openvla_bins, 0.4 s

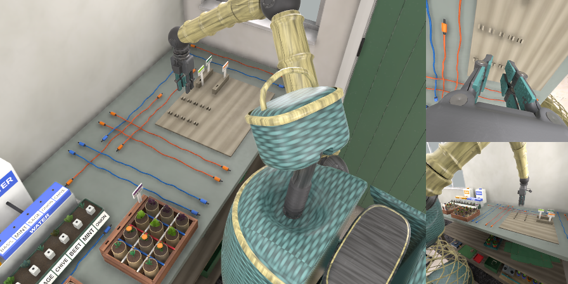R -117 -238 1680, 5 69 72, 87 32 -37, 28. Base. Camera 2060, 1 -67 -75

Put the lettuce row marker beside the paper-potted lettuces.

149 72 178 127 130 126 64 128 128 128
